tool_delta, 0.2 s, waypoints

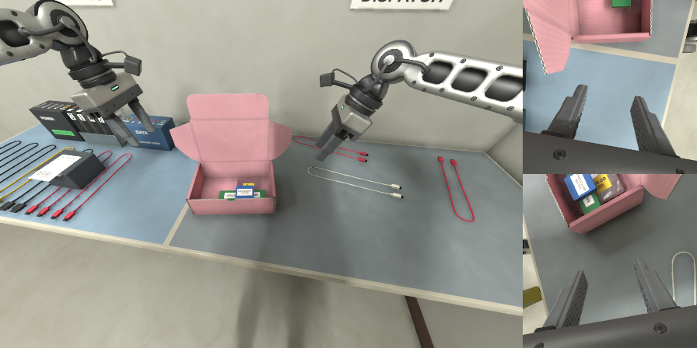R 149 284 374, -41 91 1, 21 8 97, 52. L -289 248 387, 22 97 0, -23 5 -97, 49. Base. Head 0 45. Camera 480, 0 71 71, 100 0 0

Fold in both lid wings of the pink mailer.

R528543498504506481500 L506467491501504479500 B500500500
